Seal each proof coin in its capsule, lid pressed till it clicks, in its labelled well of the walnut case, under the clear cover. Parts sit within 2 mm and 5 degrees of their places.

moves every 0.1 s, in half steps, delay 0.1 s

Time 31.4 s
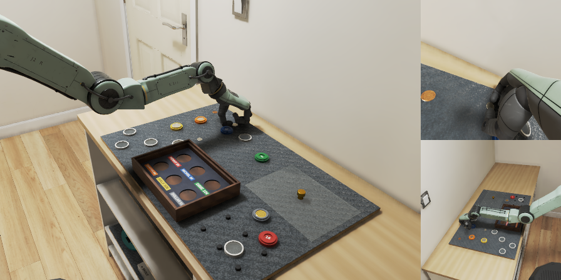C531 R523666546504600501598496522006t522537629i524571631m508552589r487549580e425605482

Rt501500499i500499499
Rt501502498i500498498m500500499r500500498
Rt502505497i501496497m500500496r500500496
Rt501505498i501495498
R500504500t501505498i501494498m500500496r500500496
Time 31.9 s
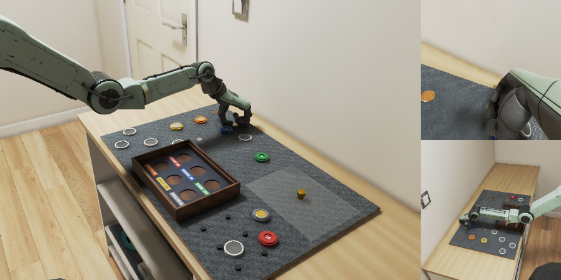C531 R523666546504600501598496522006t522537628i524571630m508553586r487549577e425605482

R500494500m500500496r500500497
R500482496500498500500m500500496r500500497
R498466486500490500500t500504499i500496498m500500496r500501497
R489460471500480500500t500502499i500497498m500500496r500501497
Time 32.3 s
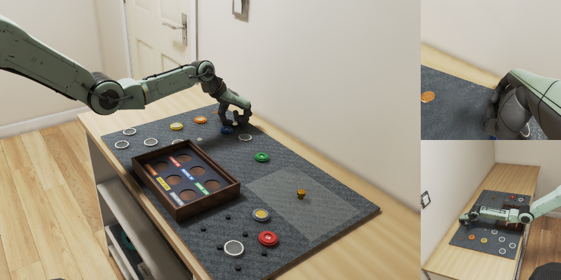C531 R523663546504600501597496523006t522537629i524571631m508553581r487549573e424607480

R475474455500476500500m500501498
R463494450500476500500t500503498r500501499
R468506460500482500500t500504498i501496498m500501499r500501499
R479508475500490502500i501495498m500500498r499501498
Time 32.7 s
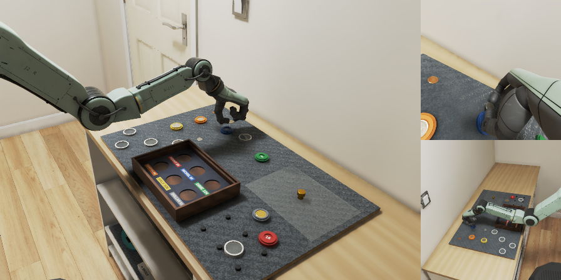C531 R517659536505600502592495539006t522537629i524571630m508553579r487550570e418616470

R491506489t500505498m500500498
R498502498r500501498
Rt500502499i500497499r500501500
Rm500500502r500500501
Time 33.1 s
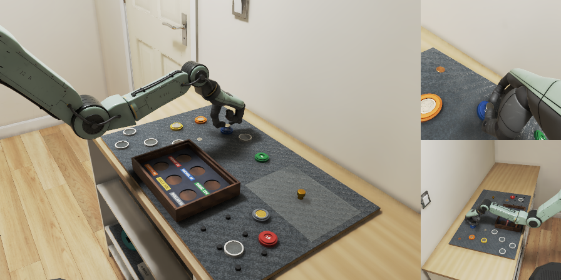C531 R515660534504600502591496542006t522537629i524571631m508554577r486551568e417617469

Rr500499503
R498508498m500500503
R498516498
R498514498
